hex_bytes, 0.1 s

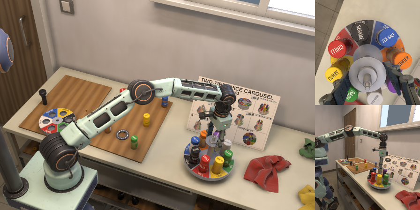R 329 1119 972, 0 100 0, -36 0 93, 70. Base. Camera 1302, 4 68 73, 100 -6 0

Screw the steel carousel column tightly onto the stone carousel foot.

8008008007FD80780B68A800800800
